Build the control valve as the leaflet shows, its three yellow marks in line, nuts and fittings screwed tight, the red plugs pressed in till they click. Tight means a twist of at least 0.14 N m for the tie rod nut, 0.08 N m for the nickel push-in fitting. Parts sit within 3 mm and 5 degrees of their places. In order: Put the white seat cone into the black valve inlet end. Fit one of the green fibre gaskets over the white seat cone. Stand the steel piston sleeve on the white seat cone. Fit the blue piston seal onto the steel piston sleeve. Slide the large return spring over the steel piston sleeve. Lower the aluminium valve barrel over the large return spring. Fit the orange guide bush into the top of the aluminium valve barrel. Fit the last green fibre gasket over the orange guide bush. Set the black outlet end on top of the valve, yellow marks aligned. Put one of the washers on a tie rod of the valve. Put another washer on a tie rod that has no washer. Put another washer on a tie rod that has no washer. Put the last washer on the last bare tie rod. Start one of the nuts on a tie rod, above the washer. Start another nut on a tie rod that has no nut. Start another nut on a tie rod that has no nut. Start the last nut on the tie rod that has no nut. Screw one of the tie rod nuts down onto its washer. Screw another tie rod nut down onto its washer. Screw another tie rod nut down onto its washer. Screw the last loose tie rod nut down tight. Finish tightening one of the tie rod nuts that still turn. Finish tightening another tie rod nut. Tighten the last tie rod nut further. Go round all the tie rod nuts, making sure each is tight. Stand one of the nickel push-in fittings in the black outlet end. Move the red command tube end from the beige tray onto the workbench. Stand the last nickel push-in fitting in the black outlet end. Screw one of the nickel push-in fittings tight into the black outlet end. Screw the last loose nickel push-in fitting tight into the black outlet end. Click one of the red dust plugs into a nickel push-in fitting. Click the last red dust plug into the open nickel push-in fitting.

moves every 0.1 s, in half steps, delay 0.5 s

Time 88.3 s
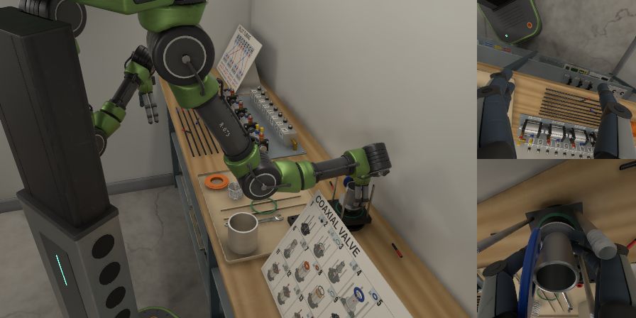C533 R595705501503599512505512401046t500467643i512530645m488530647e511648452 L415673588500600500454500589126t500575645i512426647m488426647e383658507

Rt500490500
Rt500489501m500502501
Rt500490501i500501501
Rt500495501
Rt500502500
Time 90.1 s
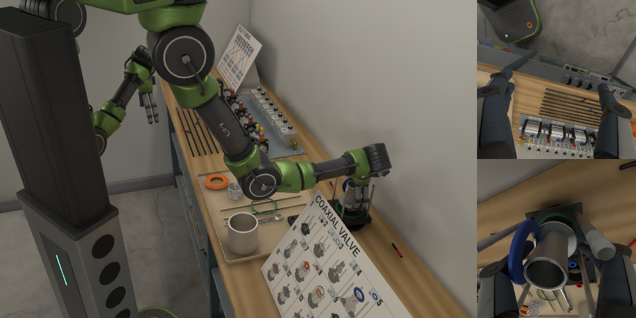C533 R595705501503599512505512401072t500454646i512542647m488543647e511648451 L415673588500600500454500589126t500575645i512426647m488426647e383658507

hold
R497494501
R497488501
R497482501
R497472501
R497462501
R497450501
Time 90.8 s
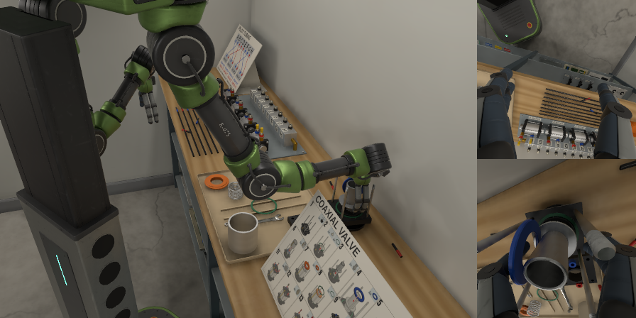C533 R595705501503599512505512401084t500449645i512550646m488549647e511648452 L415673588500600500454500589126t500575645i512426647m488426647e383658507

R497440501
R498432499
R498430499
R498436499
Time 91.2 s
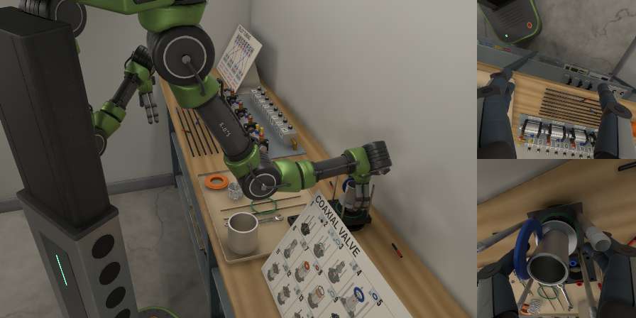C533 R595703501503599512505512401084t500449645i512550646m488549647e511648452 L415673588500600500454500589126t500575645i512426647m488426647e383658507

R498450499
R498466499
R498480499
hold
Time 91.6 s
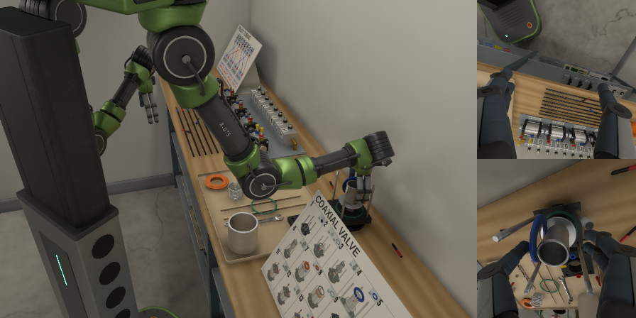C533 R595695501503599512505512401084t500449645i512550646m488549647e511648452 L415673588500600500454500589126t500575645i512426647m488426647e383658507

hold
hold
hold
R496494499 L498494499
